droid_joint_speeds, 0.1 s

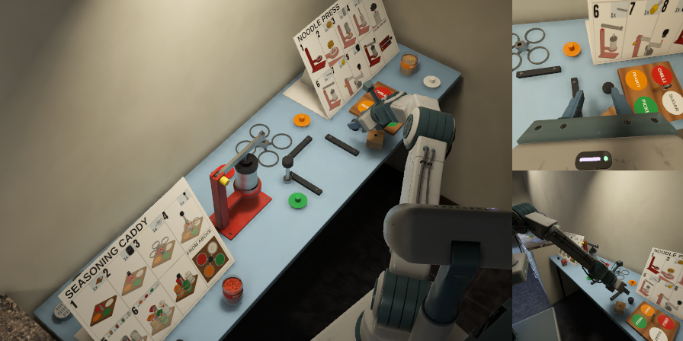R joints 55 67 13 68 44 25 84, 631 -483 90, 64 -4 -77, 6 -99 10, 51. Torso joints 567. Base. Camera -259 611 1586, 49 -38 -78, -64 -77 -3

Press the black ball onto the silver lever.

[-0.22, 0.26, -0.40, -0.57, -0.02, 0.35, 0.73, 0.53, 0.000, 0.000, 0.000, 0.00]
